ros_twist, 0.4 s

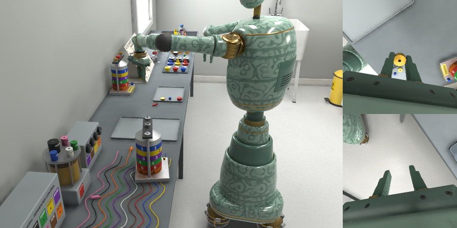R 569 -273 144, 1 1 -100, 99 12 1, 42. L 518 409 220, -2 1 -100, 100 -8 -3, 25. Base. Camera -892 1639 920, 62 -64 -45, -73 -69 -1

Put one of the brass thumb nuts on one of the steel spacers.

right_twist: {linear: {x: 0.000, y: 0.000, z: 0.000}, angular: {x: 0.00, y: 0.00, z: 0.00}}
right_gripper: {position: 0.042}
left_twist: {linear: {x: -0.022, y: 0.212, z: 0.090}, angular: {x: 0.02, y: -0.02, z: 1.02}}
left_gripper: {position: 0.000}
cmd_vel: {linear: {x: 0.000, y: 0.000}, angular: {z: 0.000}}
